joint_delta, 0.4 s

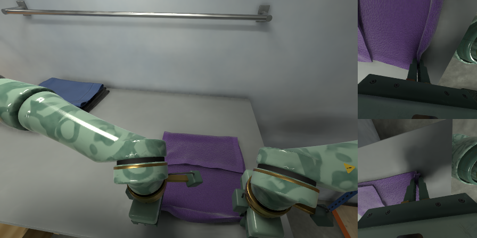R joints 111 35 -107 135 -129 93 164, 375 -116 835, 9 0 -100, -100 0 -9, 9. L joints 109 29 -105 133 -129 94 167, 370 89 834, 9 0 -100, -100 0 -9, 5. Torso joints 211. Base. Head 8 40. Camera 207 12 1254, 76 11 -64, 14 -99 0

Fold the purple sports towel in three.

R524505523496535516477499 L523506522491533513473497 B500500500
